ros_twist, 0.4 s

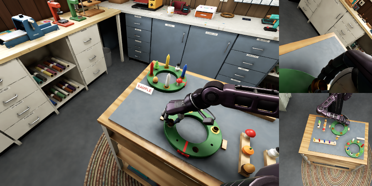R 357 -249 933, 1 0 -100, 53 85 0, 15, tips 12 23 104, 20 50 105, 5 52 105, -9 36 47, -18 35 43. Base. Head -20 46. Camera 126 -30 1400, 65 -23 -72, -33 -94 0

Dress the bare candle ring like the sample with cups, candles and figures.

twist: {linear: {x: 0.000, y: 0.001, z: -0.034}, angular: {x: 0.00, y: 0.00, z: 0.00}}
gripper: {position: 0.000}
thumb: {thumb_x: 0.000, thumb_y: 0.000, thumb_z: 0.000}
index: {index_x: 0.000, index_y: 0.000, index_z: 0.000}
middle: {middle_x: 0.000, middle_y: 0.000, middle_z: 0.000}
ring: {ring_x: 0.000, ring_y: 0.000, ring_z: 0.000}
little: {little_x: 0.000, little_y: 0.000, little_z: 0.000}
cmd_vel: {linear: {x: 0.000, y: 0.000}, angular: {z: 0.000}}
head: {pan: 0.00, tilt: 0.00}
